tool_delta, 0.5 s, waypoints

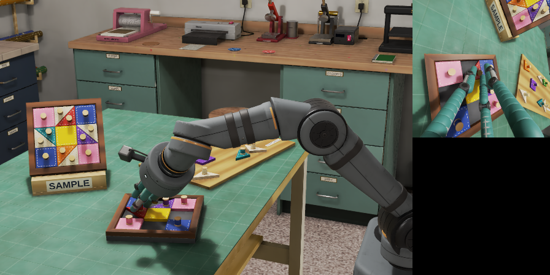R -158 597 1242, -43 69 58, -41 -72 56, 23. Camera 641, -1 34 94, 100 2 0

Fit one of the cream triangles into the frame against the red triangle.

R498512490500500500500
